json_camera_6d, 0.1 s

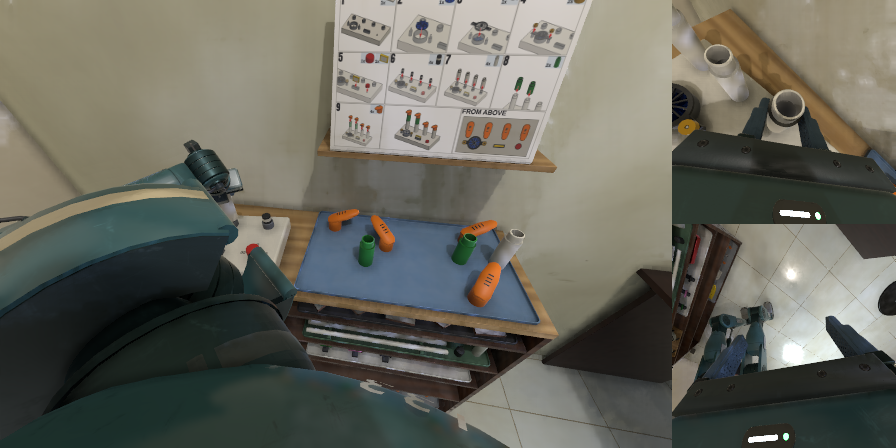R 427 332 33, 0 75 66, 65 50 -57, 110. L -315 -83 648, -33 10 94, 89 -29 34, 40. Base. Head 49 41. Camera 529, 0 -75 -66
{"right": {"position": [0.427, 0.332, 0.033], "rotation": [0.760, -0.429, 0.489, 0.650, 0.502, -0.570], "gripper": 0.110}, "left": {"position": [-0.315, -0.083, 0.648], "rotation": [-0.311, -0.950, -0.007, 0.892, -0.295, 0.342], "gripper": 0.040}, "base": [0.000, 0.000, 0.000], "head": [0.862, 0.720]}

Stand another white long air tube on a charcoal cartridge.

{"right": {"position": [0.427, 0.332, 0.033], "rotation": [0.760, -0.429, 0.489, 0.650, 0.502, -0.571], "gripper": 0.110}, "left": {"position": [-0.315, -0.076, 0.655], "rotation": [-0.311, -0.950, -0.007, 0.893, -0.294, 0.341], "gripper": 0.030}, "base": [0.000, 0.000, 0.000], "head": [0.860, 0.720]}
